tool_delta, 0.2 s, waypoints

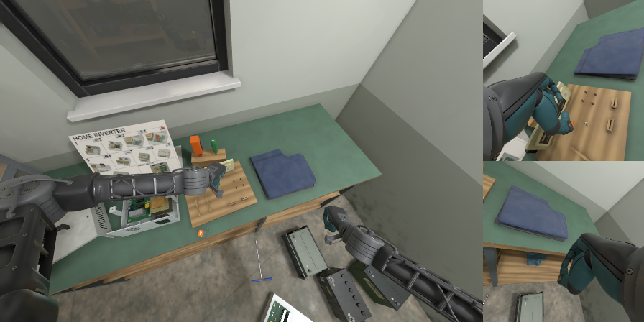R 352 711 136, 0 100 0, 18 0 98, 0, tips 18 39 106, 19 51 107, 6 44 68, -10 41 60. L -93 649 291, 0 100 -1, -35 -1 -94, 15, tips 18 -26 106, 18 -68 108, 6 -43 74, -10 -40 66. Base. Head 11 59. Camera 829, 0 86 52, 100 0 0

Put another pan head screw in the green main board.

R500500500t500501499i500499499m500500500r500500500 L501501508500499481501t500500500m500500500r500500500 B500500500 E500500
